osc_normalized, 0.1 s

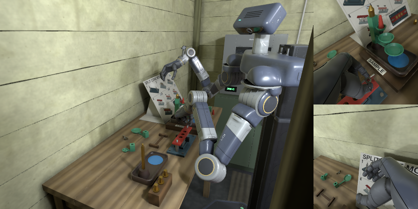R 456 -302 281, 6 70 -71, 100 -9 0, 44, tips 15 17 124, 21 76 126, 4 77 126, -12 77 122, -27 79 109. L 325 -49 93, -23 -30 -93, -80 60 0, 4, tips 15 -33 124, 16 -59 126, 7 -45 66, -10 -42 58, -22 -41 53. Base. Camera 342 925 547, 14 -93 -34, -99 -15 -1

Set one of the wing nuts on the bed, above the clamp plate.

[0.000, 0.000, 0.000, 0.000, 0.000, 0.000, 0.08, 0.000, 0.000, 0.000, 0.000, 0.000, 0.000, 0.000, 0.000, 0.000, 0.000, 0.000, 0.000, 0.000, 0.000, 0.000, 0.002, -0.001, -0.012, 0.000, 0.000, 0.000, 1.00, 0.000, 0.000, 0.000, 0.000, 0.000, 0.000, 0.000, 0.000, 0.000, 0.000, 0.000, 0.000, 0.000, 0.000, 0.000, 0.000, 0.000, 0.000]
